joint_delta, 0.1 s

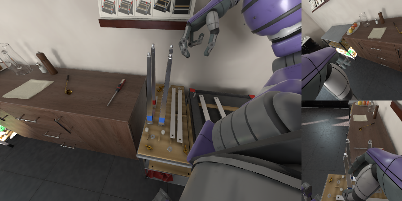R joints 133 107 -62 105 129 -108 11, 253 -406 405, -34 40 -85, 93 29 -23, 39, tips 16 21 124, 23 74 125, 6 75 125, -10 41 66. L joints 28 125 36 76 118 -89 8, 435 407 580, 0 0 -100, -100 0 0, 96, tips 15 12 123, 21 -106 124, 4 -106 125, -13 -107 122. Torso joints 382. Base. Head -50 45. Camera 153 -62 521, 45 -54 -71, -77 -64 0

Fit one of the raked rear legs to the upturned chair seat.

R460517416403493496360503t499497501i500501500m500500501r500500501 L500501500500500500500500
